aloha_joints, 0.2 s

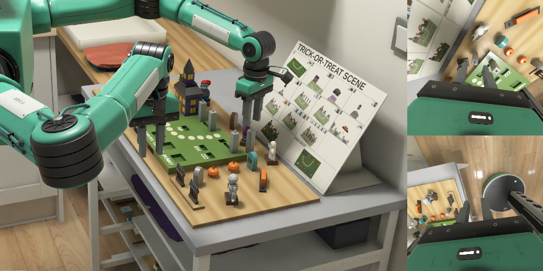R joints 105 65 -93 132 -79 93 -38, 419 -275 1007, 0 0 -100, -97 -26 -1, 27. L joints 96 12 -104 62 101 -81 -1, 725 49 918, 0 0 -100, -76 -65 0, 36. Torso joints 583. Base. Camera 294 -1576 1709, 16 88 -45, 99 -16 5
[1.677, 0.209, -1.817, 1.087, 1.769, -1.418, -0.010, 0.33, 1.837, 1.139, -1.630, 2.301, -1.374, 1.628, -0.665, 0.25, 0.583, 0.000, 0.000, 0.000]

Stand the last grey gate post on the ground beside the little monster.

[1.669, 0.208, -1.816, 1.084, 1.761, -1.409, -0.022, 0.33, 1.836, 1.139, -1.630, 2.301, -1.374, 1.627, -0.666, 0.25, 0.583, 0.000, 0.000, 0.000]
